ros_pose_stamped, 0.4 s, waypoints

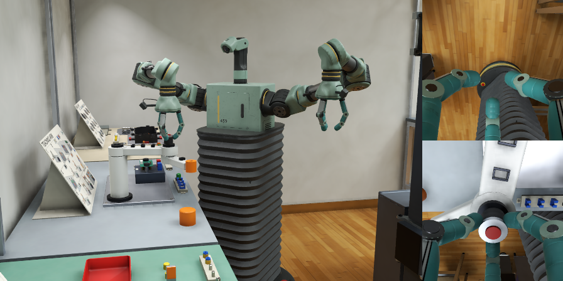R 548 -36 239, 0 0 -100, -99 -17 0, 27, tips 0 -22 146, 20 11 146, -18 11 146. L 420 520 297, 0 -1 -100, 95 -31 0, 34, tips 0 25 147, 22 -13 147, -21 -12 147. Base. Camera 1892 909 522, -85 -49 -18, -49 87 -1
right_pose: {position: {x: 0.5477, y: -0.0363, z: 0.2391}, orientation: {x: -0.765, y: 0.645, z: 0.000, w: 0.000}}
right_gripper: {position: 0.0274}
right_thumb: {thumb_x: 0.0000, thumb_y: -0.0216, thumb_z: 0.1461}
right_index: {index_x: 0.0198, index_y: 0.0114, index_z: 0.1458}
right_middle: {middle_x: -0.0178, middle_y: 0.0107, middle_z: 0.1463}
left_pose: {position: {x: 0.4198, y: 0.5196, z: 0.2974}, orientation: {x: 0.808, y: 0.589, z: -0.003, w: 0.002}}
left_gripper: {position: 0.0338}
left_thumb: {thumb_x: 0.0000, thumb_y: 0.0249, thumb_z: 0.1465}
left_index: {index_x: 0.0217, index_y: -0.0128, index_z: 0.1469}
left_middle: {middle_x: -0.0214, middle_y: -0.0123, middle_z: 0.1469}
base: {forward: 0.0000, left: 0.0000, turn_left: 0.000}

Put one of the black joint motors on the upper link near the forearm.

right_pose: {position: {x: 0.5477, y: -0.0367, z: 0.2303}, orientation: {x: -0.765, y: 0.645, z: 0.000, w: 0.000}}
right_gripper: {position: 0.0128}
right_thumb: {thumb_x: 0.0000, thumb_y: -0.0030, thumb_z: 0.1371}
right_index: {index_x: -0.0029, index_y: -0.0016, index_z: 0.1322}
right_middle: {middle_x: 0.0051, middle_y: -0.0024, middle_z: 0.1323}
left_pose: {position: {x: 0.4199, y: 0.5195, z: 0.2974}, orientation: {x: 0.808, y: 0.589, z: -0.002, w: 0.001}}
left_thumb: {thumb_x: 0.0000, thumb_y: 0.0257, thumb_z: 0.1472}
left_index: {index_x: 0.0216, index_y: -0.0127, index_z: 0.1469}
left_middle: {middle_x: -0.0215, middle_y: -0.0119, middle_z: 0.1465}
base: {forward: 0.0000, left: -0.0001, turn_left: 0.000}
